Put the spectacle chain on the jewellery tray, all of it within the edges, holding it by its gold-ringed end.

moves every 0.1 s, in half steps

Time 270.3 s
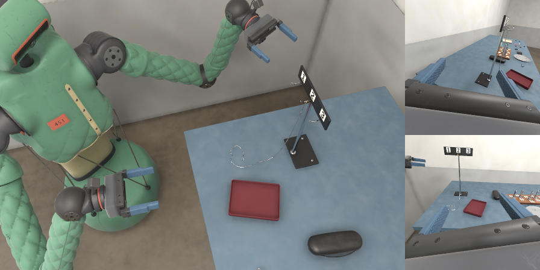C559 R453708336597507523524473407110e340808289 L550701449562511423422514439110e480811521

R497498500500500500460 L497496500
R508494506501500501460
R526486517501500504460
R551480530501502510460
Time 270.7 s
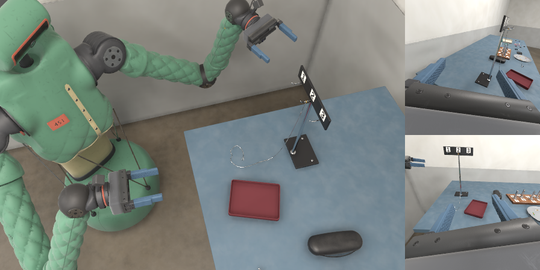C559 R458707339597509522524474406069e344806289 L550701449562511423422514439110e480811521

R571472544502504514460
R584468551503504516473
R585468553505502517500
R584466551505502517500
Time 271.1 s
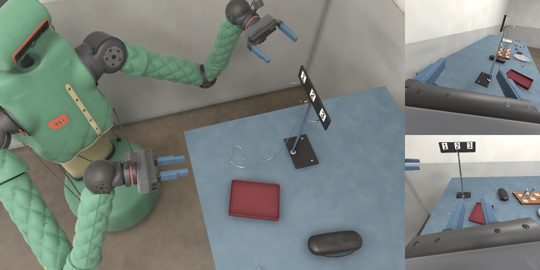C559 R476701349596521521525480405035e368795291 L550702449562511423422514439110e480811521

R579466550503504516500
R584466551503504516500
R582468550503502516500e596438538 L497496500
R585468553505502517500e594436545 L496496498
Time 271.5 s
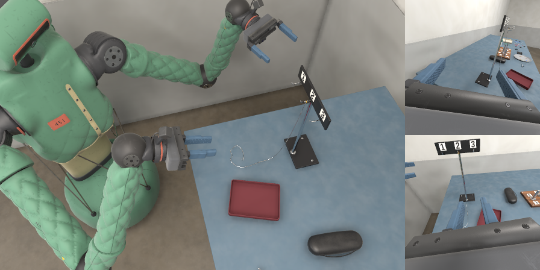C559 R495694360593532520525486404035e390780297 L550701449562511423422514439110e480811521

R585470550505504517500e587436546
R582470547503504516500e578436545
R585472547503502516500e577436550
R588474547503502516500e571438552
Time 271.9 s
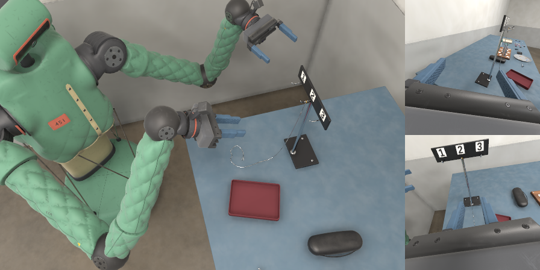C559 R514689371588543519525492404035e407766307 L550702449562511423422514439110e480811521

R589478546503504516500e566438556
R590482543503504516500e561436556
R591486542503502516500e549420537 L496496501
R584492534504502513500e537420523
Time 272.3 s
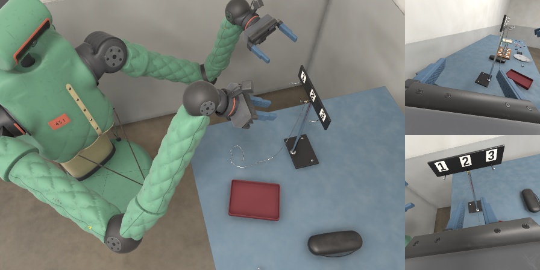C559 R535687381582554518524497403035e420750317 L550702449562511423422514439110e480811521

R572496524502504511500e527430519
R556500517502502509500e516442509
R542500511503502506500e512454508
R521500503
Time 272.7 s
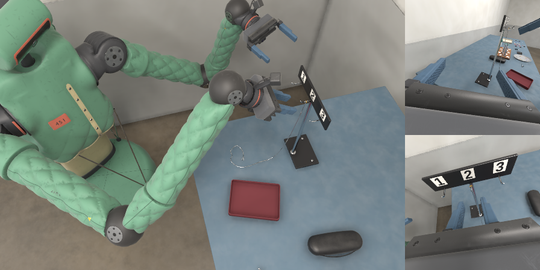C559 R547687384579559518522500402035e424736319 L550701449562511423422514439110e480811521

R506500500501500501500
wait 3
R497496500
hold
R494492500
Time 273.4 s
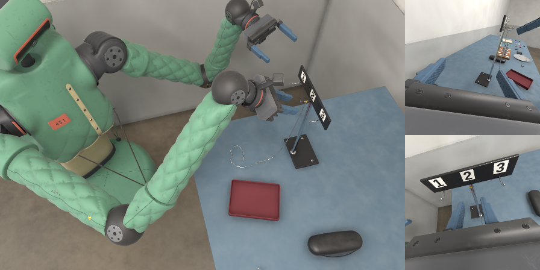C559 R547688384579559518522500402035e425735319 L550701449562511423422514439110e480811521

hold
hold
hold
R513508502
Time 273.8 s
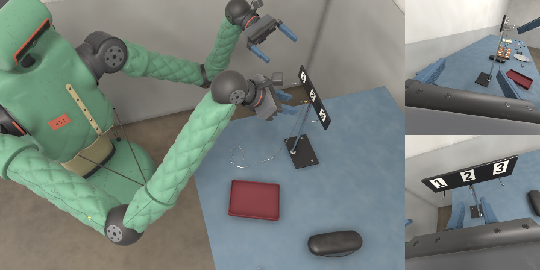C559 R547687384579559518522500402035e425735319 L550701449562511423422514439110e480811521

R530520503
R532522506
R527518506
R517510504
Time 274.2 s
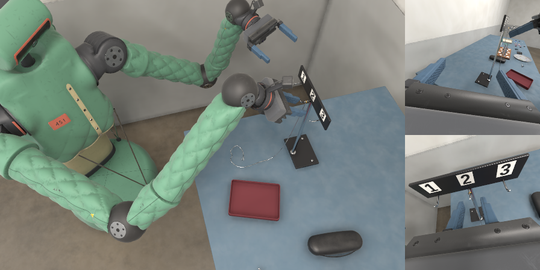C559 R554692385579559518522500402035e426736322 L550702449562511423422514439110e480811521

R511506501
hold
hold
R497498500
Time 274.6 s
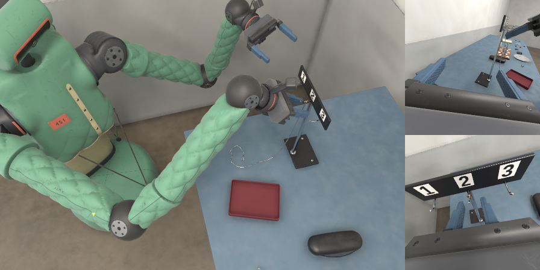C559 R556693385579559518522500402035e427736323 L550701449562511423422514439110e480811521

L497496500
hold
hold
R497496500500500500466
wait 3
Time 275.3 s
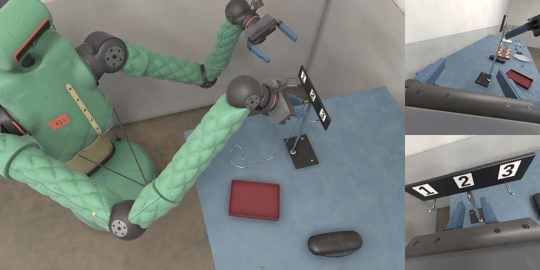C559 R556694385579559518522500402035e427736323 L550701449562511423422514439110e480811521

hold
hold
hold
hold
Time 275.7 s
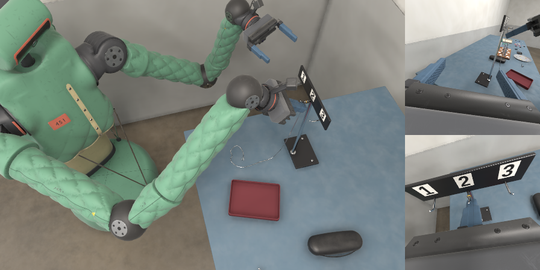C559 R556693385579559518522500402000e427736323 L550701449562511423422514439110e480811521

R492494500
R485490498
R480486496
R478486496
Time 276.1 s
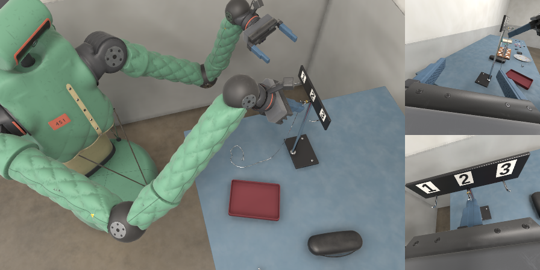C559 R553692385579559518522500402000e426736322 L550701449562511423422514439110e480811521

R478484496
R478482496
R482480498
R485476498
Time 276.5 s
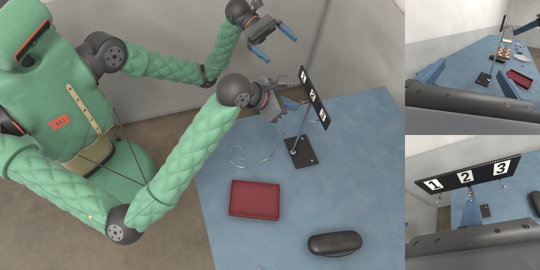C559 R550689384579559518522500402000e425735320 L550701449562511423422514439110e480811521

R487472498
R487468498
R490464498
R490458498e509482513
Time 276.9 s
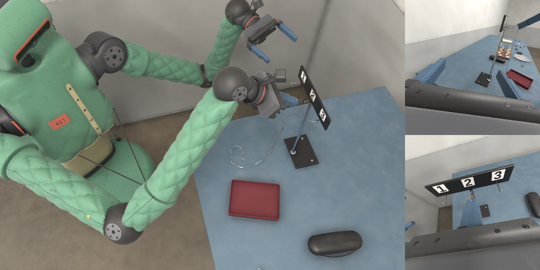C559 R548682383579559518522500402000e425731319 L550701449562511423422514439110e480811521

R487450498
R486438499
R486424499
R485414498500504497500
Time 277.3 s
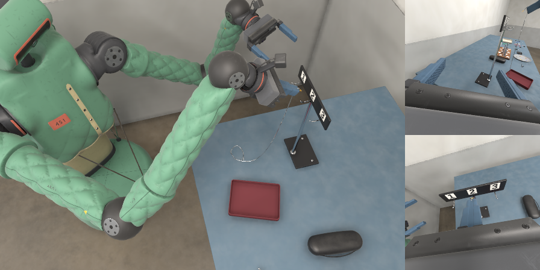C559 R546669383579559518522500402000e426723320 L550701449562511423422514439110e480811521

R479406495500506497500e509442516
R471398494499506499500
R462396494500506500500
R455390489501508499500
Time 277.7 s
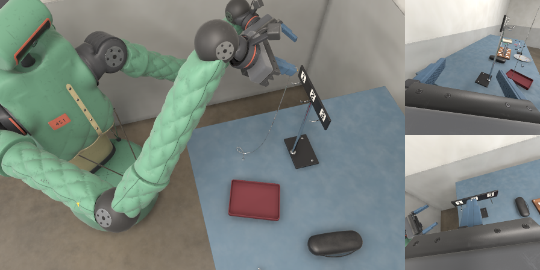C559 R540648382580558514517500401000e426708321 L550702449562511423422514439110e480811521

R454396488500508497500e495432507
R454398485499506499500e494434508
R456406478500506500500e491438505
R456410469500506500500e487442501
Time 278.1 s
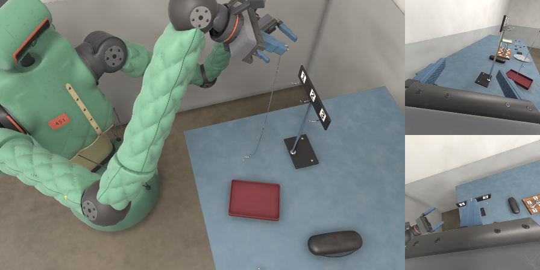C559 R531627378581558510512500401000e424693321 L550701449562511423422514439110e480811521

R460420461500506497500e486452496
R467428454500506497500
R476436449500506500500
R486446448500506500500
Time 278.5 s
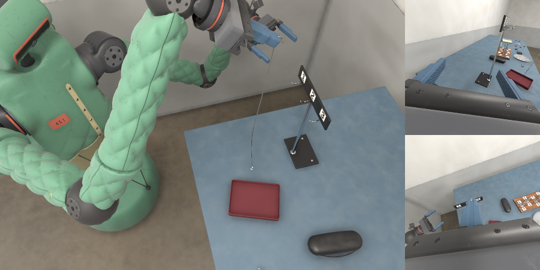C559 R525613367582557507508500400000e420682319 L550701449562511423422514439110e480811521

R493458450500508497500
R499468450500508497500
R501478451499506499500
R501488451499506499500
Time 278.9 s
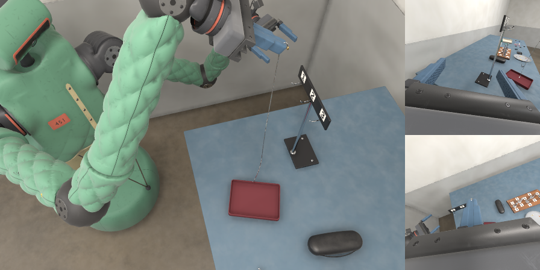C559 R526607357582557502503500400000e416676317 L550701449562511423422514439110e480811521

R500494452501506499500e499506496
R500496452501506499500
R501498459499506499500
R498496467499508499500
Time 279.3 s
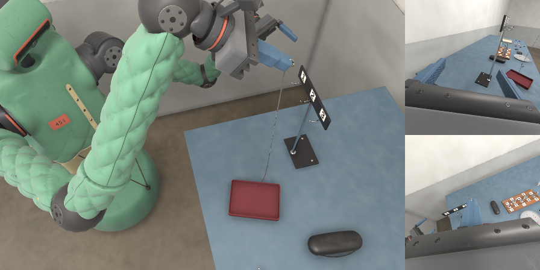C559 R527607347583556499499500400000e414677314 L550701449562511423422514439110e480811521

R497496476
R498496483500506500500
R498496491500506500500
hold
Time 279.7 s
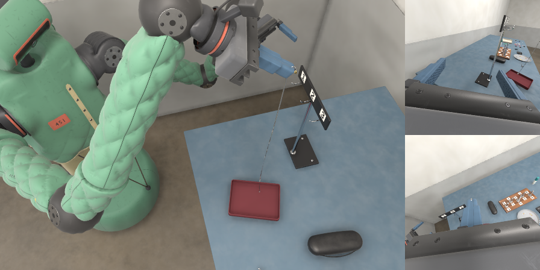C559 R527607344583556495494500400000e413676313 L550701449562511423422514439110e480811521

hold
hold
hold
R494498500
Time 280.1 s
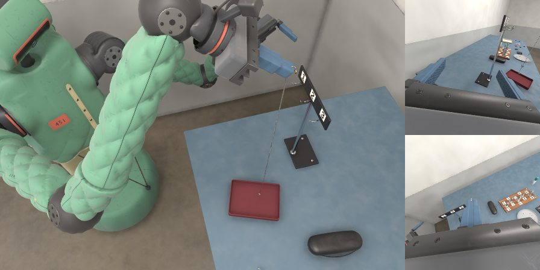C559 R527607344583556495494500400000e413676313 L550701449562511423422514439110e480811521

hold
R494498500
hold
hold
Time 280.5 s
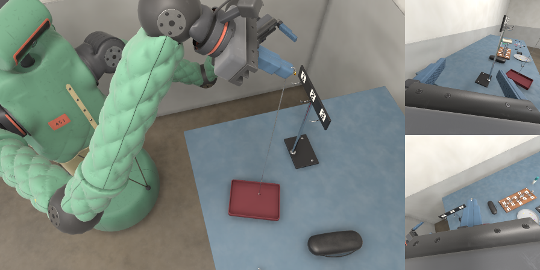C559 R527607344583556495494500400000e413676313 L550701449562511423422514439110e480811521

hold
hold
hold
hold
